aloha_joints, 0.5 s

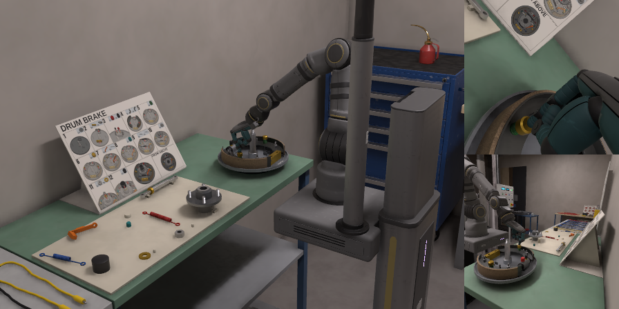R joints 88 17 77 129 -21 13 0, 459 -58 952, 0 0 -100, 100 6 0, 0, tips 18 37 68, 15 40 104, 5 37 63. Torso joints 546. Base. Camera -597 1422 1689, 55 -74 -38, -81 -58 -3
[1.531, 0.290, 1.350, 2.245, -0.371, 0.218, -0.003, 0.00, 0.018, 0.037, 0.068, 0.015, 0.040, 0.104, 0.005, 0.037, 0.063, 0.546, 0.000, 0.000, 0.000]

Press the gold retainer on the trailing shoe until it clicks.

[1.649, 0.280, 1.480, 2.231, -0.336, 0.271, -0.027, 0.00, 0.018, 0.037, 0.067, 0.014, 0.040, 0.105, 0.005, 0.036, 0.063, 0.547, 0.000, 0.000, 0.000]
